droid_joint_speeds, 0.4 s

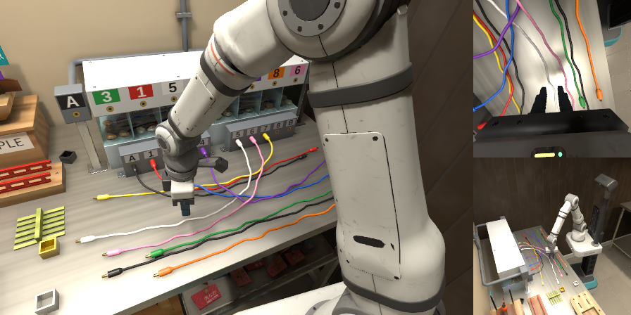R joints -32 23 122 -1 35 -49, 431 227 75, 1 -1 -100, -99 14 -1, 21. Torso joints 508. Base. Camera -1 259 615, 71 -25 -65, -28 -96 7

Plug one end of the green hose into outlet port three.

[-0.49, 0.07, 0.06, 0.02, -0.12, -0.10, 0.81, 0.000, 0.000, 0.000, 0.000]
